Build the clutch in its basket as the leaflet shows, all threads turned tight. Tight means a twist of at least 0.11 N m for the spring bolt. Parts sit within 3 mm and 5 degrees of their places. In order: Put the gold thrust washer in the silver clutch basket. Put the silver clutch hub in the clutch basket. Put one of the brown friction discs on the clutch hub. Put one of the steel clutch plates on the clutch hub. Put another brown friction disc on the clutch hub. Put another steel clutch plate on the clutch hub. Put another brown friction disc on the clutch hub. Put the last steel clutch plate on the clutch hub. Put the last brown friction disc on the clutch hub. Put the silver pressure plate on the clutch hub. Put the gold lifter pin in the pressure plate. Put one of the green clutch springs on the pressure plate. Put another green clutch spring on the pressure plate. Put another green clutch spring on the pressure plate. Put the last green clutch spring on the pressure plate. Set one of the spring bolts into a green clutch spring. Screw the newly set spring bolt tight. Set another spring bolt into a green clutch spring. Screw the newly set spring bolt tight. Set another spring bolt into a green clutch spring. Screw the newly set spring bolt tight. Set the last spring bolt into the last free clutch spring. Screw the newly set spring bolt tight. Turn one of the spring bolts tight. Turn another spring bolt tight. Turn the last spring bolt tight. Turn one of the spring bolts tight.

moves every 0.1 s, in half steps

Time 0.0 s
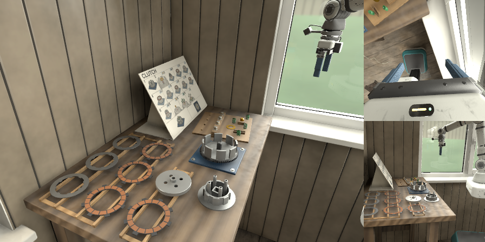C526 R640562488500600500567500574110e669476403

hold
B500500502
B501500508
B502500517
B503500530
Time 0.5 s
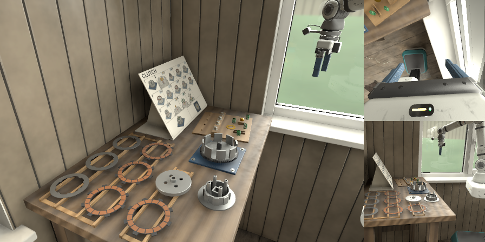C526 R638562487500600500566500575110e668476403

R498500500 B504500541
B506501553
R498500500 B507501563
R498500500 B507501573
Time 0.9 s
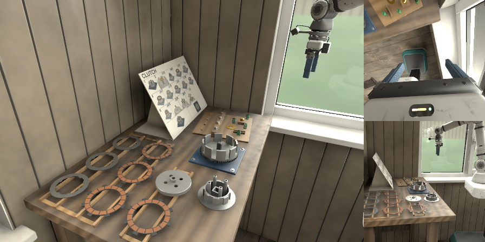C526 R624562483500600499558500581110e664476403

B508502582
R498500498 B509503592
B510503598
B510503605
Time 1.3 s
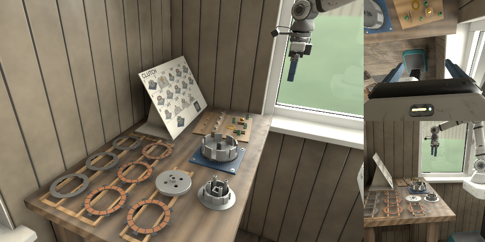C526 R602562472500600499542500591110e657476401

B511505609
R496500497500498500500 B512506612
B510505613
B511508614
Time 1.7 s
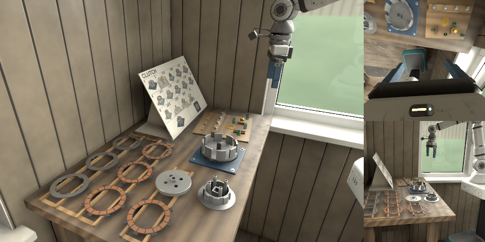C526 R579562454500600499519501598110e648476397

B513512606
B510507600
B510509601
B513515588
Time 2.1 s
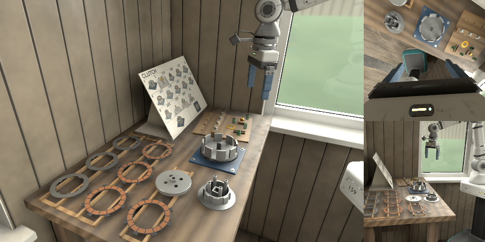C526 R558562426500600499492501600110e639476388

B511512582
B510511584
B513517574
R493502484 B511515566
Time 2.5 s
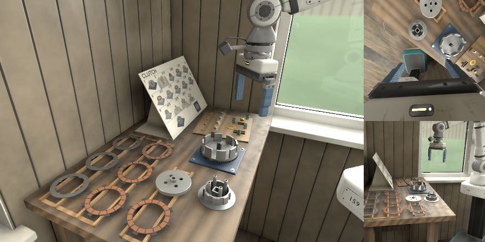C526 R544562393501600500467500594110e633476380

B509513563
B510517553
R498502491 B509518545
B505516541
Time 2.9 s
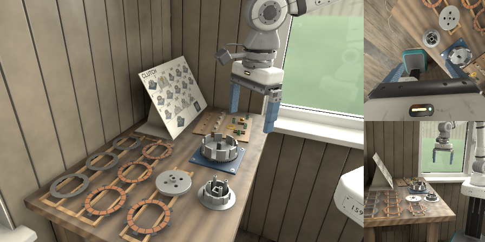C526 R540562375501600500453500588110e630476374

B504518533
R500500498500502500500 B503519525
R499500496 B501519520
hold
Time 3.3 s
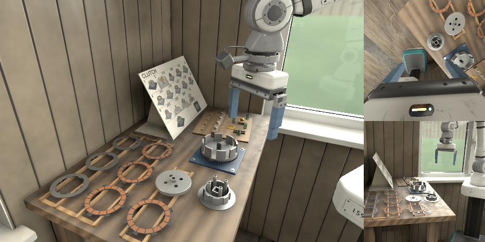C526 R539562368501600500449500586110e628476371

B503520503
B511520498
B520519486
R496502501 B527518472
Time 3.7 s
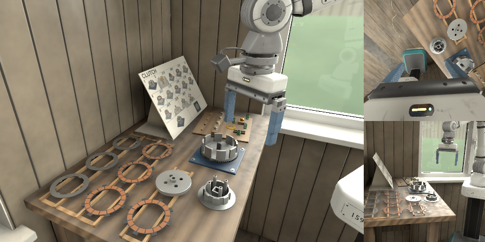C526 R534562361500600500447500585110e625476368

B533517464
B540515455
B545514448
R498502502 B549512443
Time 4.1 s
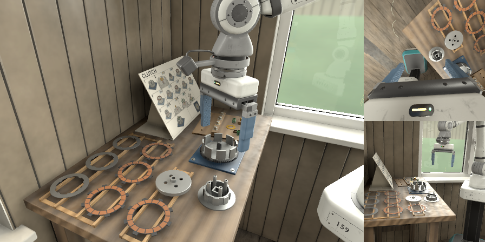C526 R522562357500600500449500586110e611476360

B550511440
B552509438
B551507437
B548506437
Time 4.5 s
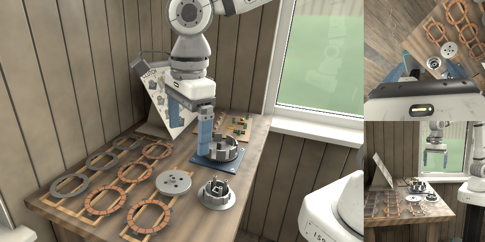C526 R501562354501600500454500589110e593476352

R500500500 B544504439
B539503443
B533502447
B525501452
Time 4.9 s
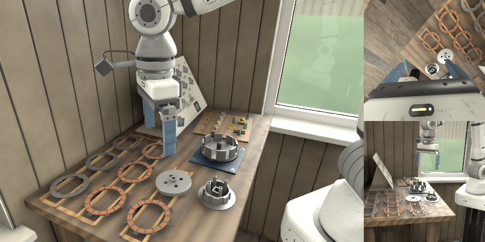C526 R488562355501600500460500592110e578476346

B517500459
B509499470
hold
hold
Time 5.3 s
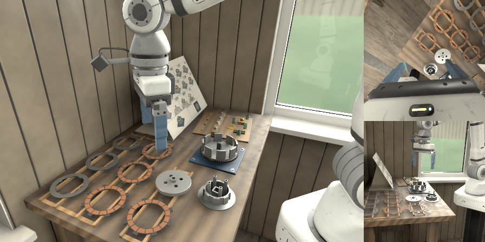C526 R485562359501600500465500594110e574476346

R500500498
hold
hold
hold
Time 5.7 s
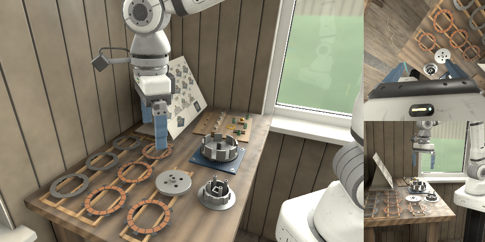C526 R486562359500600500466500594110e574476346

R514508525500504500497 B500500500
R527516550500508500500
R544524580500514500492
R550528593500516500490
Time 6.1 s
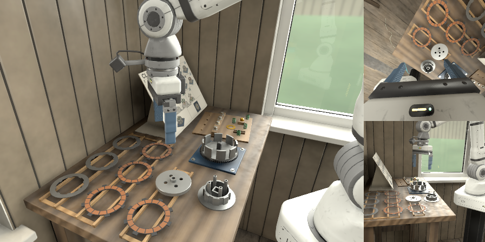C526 R492566371500600499472501596098e576475348

R552530599500518500500
R554530600502518500495
R556532600502518500500
R556532600502518500495
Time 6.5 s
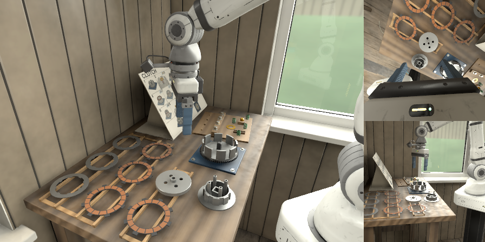C526 R502572391500600499484501599088e578475351

R554532602500518498500
R554530602500516498495
R554532602502516498500
R554532602502518500495
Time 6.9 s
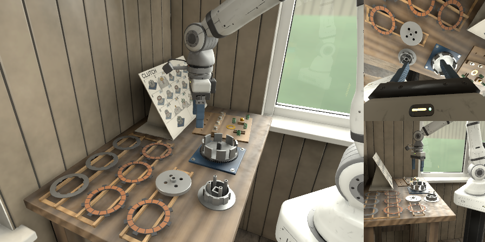C526 R513579412500600499496501600078e577476358

R554532602502518500500
R554532604502518500495
R554532602502518498500
R554530602502518498494
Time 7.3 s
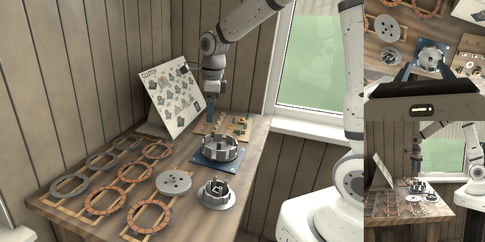C526 R523585430500600499508501600072e574479368

R554530602500518498500
R554532602500518500495
R554532602502516500500
R554530602502516500495
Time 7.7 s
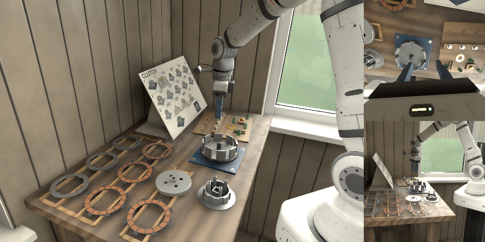C526 R534591451500600499520501598061e573484382

R554530602502518498500
R554532604500518498495
R554532602500518500500
R554532602502518500496
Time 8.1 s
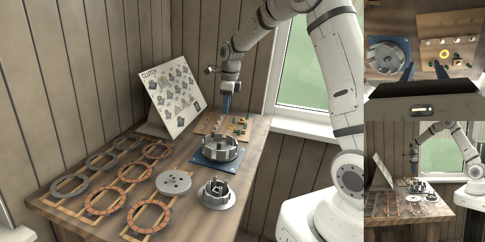C526 R546599475500600499534501594047e574492397

R553538598502518500500
R546548590502516498500
R531562561
R514568531502504500500
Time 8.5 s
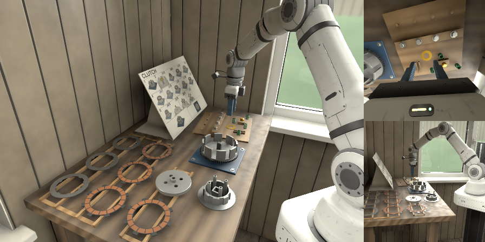C526 R554610490500600499542500591047e576503411

R504548509
R500522502
hold
hold
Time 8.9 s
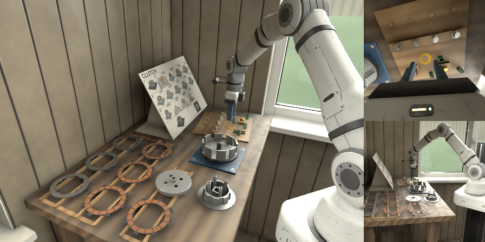C526 R555614491500600500542500591047e576506414

R500500500
hold
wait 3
R500516500
R502532500
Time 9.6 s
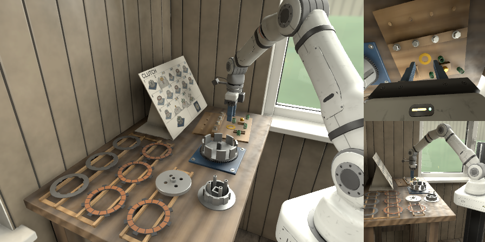C526 R555616491500600500542500591047e576506414

R504544501
R506544501
R504538501
R502532500
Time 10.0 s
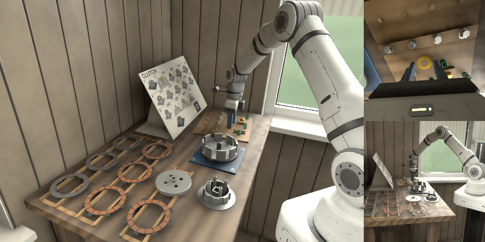C526 R555625491500600500542500591047e576510418

R500518500
hold
hold
R500502500500502500487
hold
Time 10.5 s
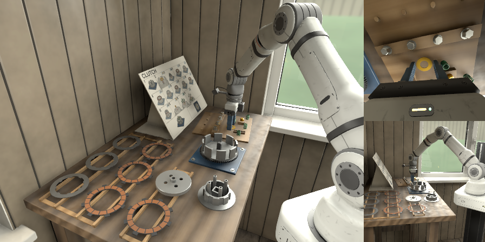C526 R556626491500600500542500591047e575511419

hold
R500500500
hold
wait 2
R500500500500498500490
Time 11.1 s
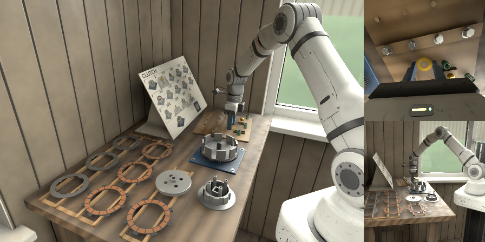C526 R556626491500600500543500590041e575511419

hold
hold
hold
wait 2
R500474500
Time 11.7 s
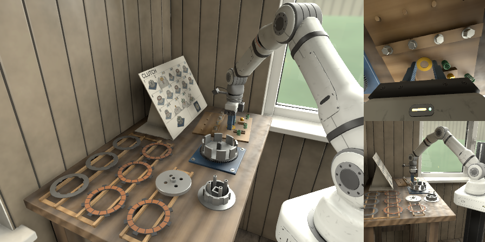C526 R556626491500600500542500591041e575511419

R497446493
R486428467
R476432434
R464446412
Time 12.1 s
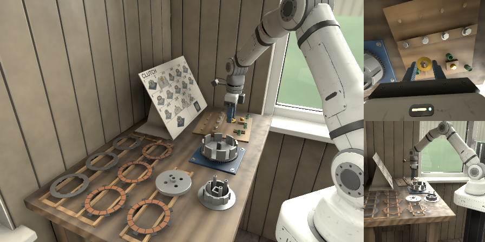C526 R552613483500600501542500591041e575502410

R462462399
R459470395
R459472395498500500500
R457472394
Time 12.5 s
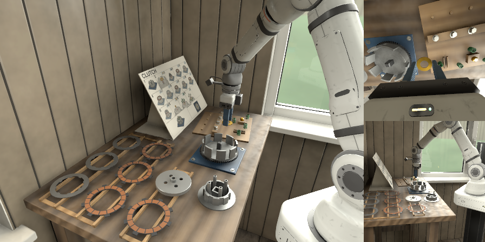C526 R544606461500600500542500591041e574491395

R459472396
R459474396
R460484399
R469516425
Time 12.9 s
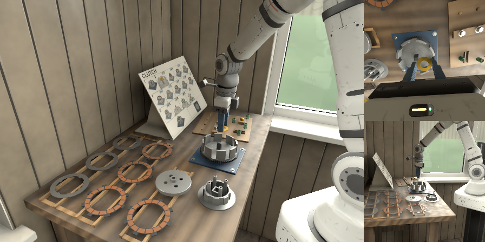C526 R536602440500600500542499591041e573483380

R482544458
R493544484
R499522496
hold
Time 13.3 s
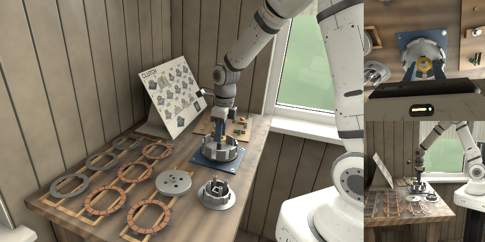C526 R535609437500600500542500591041e571484381

hold
R500500502
hold
R500500500
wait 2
R499516496
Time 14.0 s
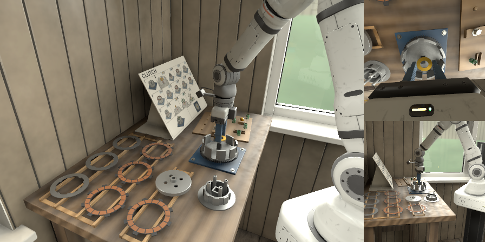C526 R535609437500600500542500591041e571484381

R497532493
R497540495
R498538500
R500534500
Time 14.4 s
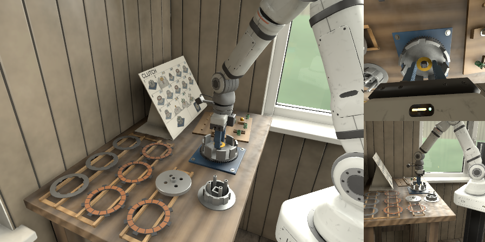C526 R534616436500600500542500591041e568487385

R500532500
R500520498
hold
hold
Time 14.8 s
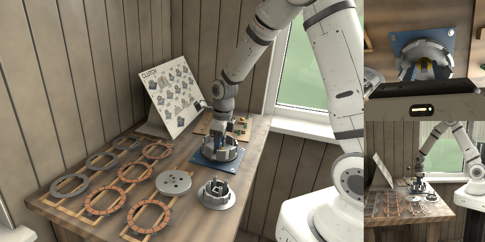C526 R534621436500600500542500591041e566488387

hold
R500500502500500500510
R500500500500500500506
hold
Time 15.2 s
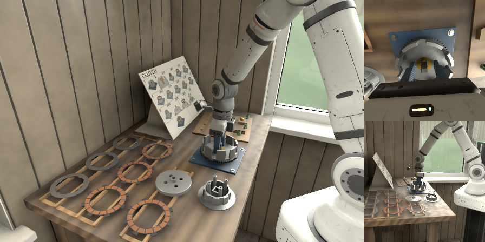C526 R534621436500600500542500591048e566488387

hold
hold
hold
R500476500
